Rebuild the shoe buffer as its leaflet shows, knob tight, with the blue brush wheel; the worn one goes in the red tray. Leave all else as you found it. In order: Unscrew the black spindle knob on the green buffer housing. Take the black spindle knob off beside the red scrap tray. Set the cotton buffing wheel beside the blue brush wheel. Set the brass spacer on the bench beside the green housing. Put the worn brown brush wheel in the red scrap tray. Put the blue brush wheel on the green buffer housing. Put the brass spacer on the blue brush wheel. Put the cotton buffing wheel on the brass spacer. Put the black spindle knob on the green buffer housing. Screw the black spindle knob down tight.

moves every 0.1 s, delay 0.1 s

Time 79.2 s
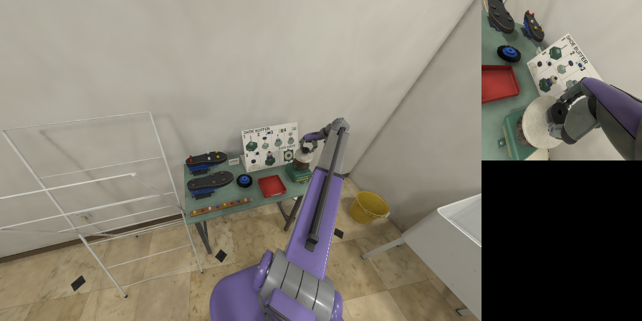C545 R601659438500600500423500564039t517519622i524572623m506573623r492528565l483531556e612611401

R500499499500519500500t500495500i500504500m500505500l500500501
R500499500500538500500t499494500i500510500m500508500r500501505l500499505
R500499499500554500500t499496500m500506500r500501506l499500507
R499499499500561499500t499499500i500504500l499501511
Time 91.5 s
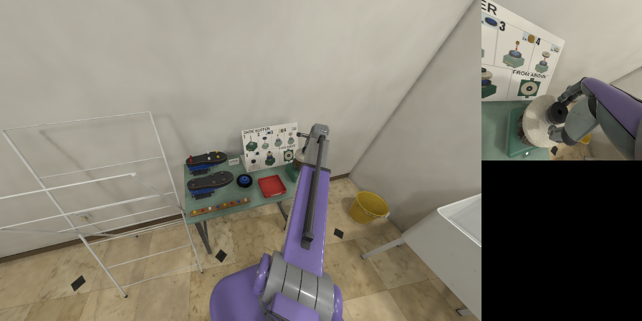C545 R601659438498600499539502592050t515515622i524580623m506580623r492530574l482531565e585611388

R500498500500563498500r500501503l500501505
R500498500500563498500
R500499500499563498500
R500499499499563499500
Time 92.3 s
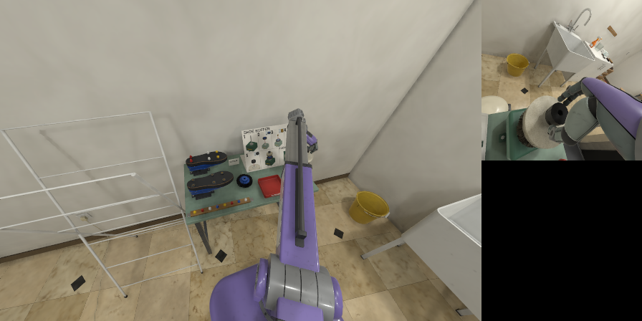C545 R601659438500600502588501452050t515515622i524580623m507580623r492532578l482532570e570610422

R501500499499527500500
hold
hold
hold
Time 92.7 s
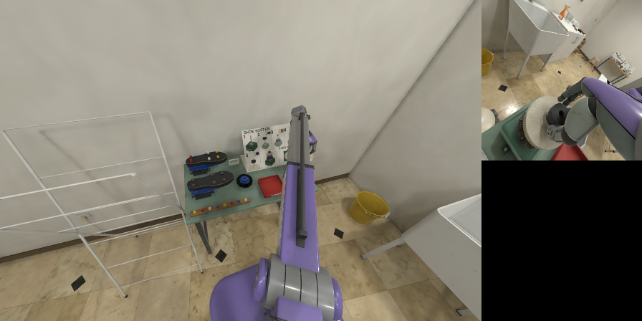C545 R602660437501600501558501418050t515515622i524580623m507580623r492532578l482532570e576611433

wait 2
Rt500503500i500497500m500496500
Rt500507500i500493500m500495500
R499498499500499500500t500509500i500495500m500495500
Rt500502500i500495500m500495500
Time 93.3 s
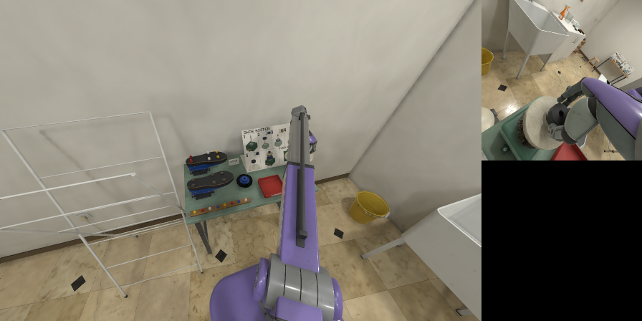C545 R602660437500600501558501419042t515519622i524576623m506576623r492532578l482532570e576611433

Rt500497500i500499500m500499500
R500499498500499500500t500507498i499494500m500495499r500499498l501500499
R500498499499496500500t502524493i499485498m499487496r500499496l501499496
R500498499499491500500t504537486i498479495m499480493
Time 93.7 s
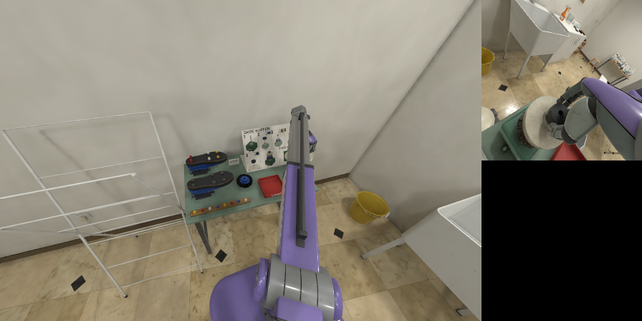C545 R601659437500600501559501419039t515519622i524573623m506573623r492532578l482532570e576610433

R500498499500473500500t503536486r500499496l502499496
R500498499500453500500t503533487r500499496l502500496
R500498499500441500500t502529490i498485497m500485495r500499496
R500498499500437500500t501524492i499488497m500488496r500499496l501499496
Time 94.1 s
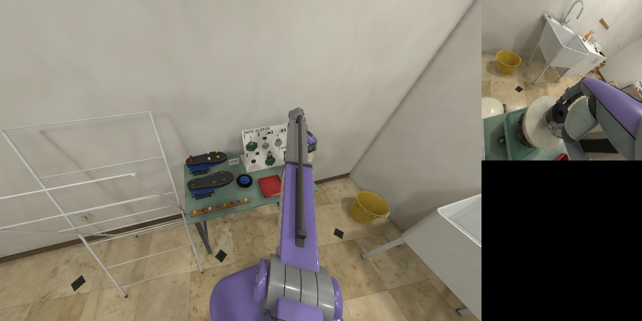C545 R602659438500600500582500443033t516521622i524569623m506570622r492530573l483531565e571610426

R500498499501437500500t500518495i499490498m500490497r500499496l500499496
R500498499501437500500t499513497i499493499m500493498r500499496
R500498499501438500500t499510498i499495499m500495499r500499496l500500497
R500498499501438500500t498508498i499496499m500496499r500499496
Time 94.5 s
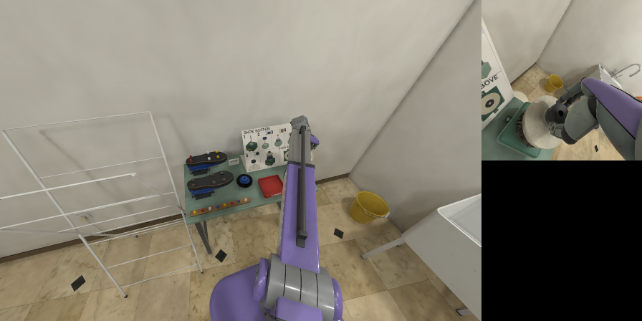C545 R601659438499600499597501523034t516521622i524570623m506570623r492529569l483530560e570610404

R500498499502438500500t498507498r500500497l501501500
R500498499502438500500t498511498i499494500m500494499
R500498498502438501500t499516496i499491499m500491498r499501498
R500498499501437501500t500523494i499488498m500488496
